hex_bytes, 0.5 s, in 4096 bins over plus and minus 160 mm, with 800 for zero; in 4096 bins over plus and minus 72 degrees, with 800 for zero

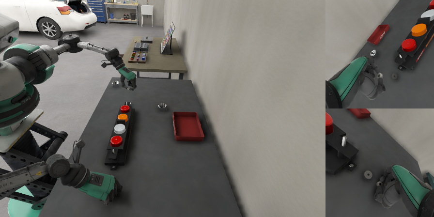R -165 600 295, 1 100 0, 100 -1 3, 5, tips 18 33 106, 18 61 107, 6 43 69, -10 41 61, -21 40 55. L -180 499 874, 0 100 0, -92 0 39, 5, tips 17 -32 106, 18 -61 107, 6 -43 69, -10 -41 61, -21 -40 56. Base. Camera 596, 3 58 81, 100 -5 0

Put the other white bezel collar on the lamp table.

800800800800800800FBD800800800800800800800800800800800800800800800710871C668018045D7F5E800800800800800800800800800800800800800800800800800800
